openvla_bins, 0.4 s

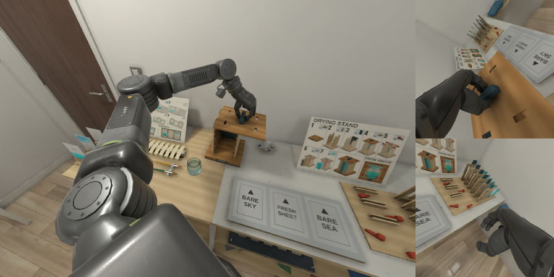R 521 310 265, 0 74 67, 98 -12 13, 34, tips 14 22 125, 23 71 125, 6 71 126, -10 40 66, -21 39 60. L 159 -97 630, 3 59 81, -94 -26 23, 13, tips 15 -32 124, 23 -60 125, 7 -60 126, -10 -43 56, -22 -41 51. Base. Head 46 42. Camera 673, 0 -75 -67

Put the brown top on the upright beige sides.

128 128 128 128 128 128 91 128 128 128 128 128 128 128 128 128 128 128 128 128 128 128 104 92 176 125 130 123 1 128 128 128 128 128 128 128 128 128 128 128 128 128 128 128 128 128 128 128 128
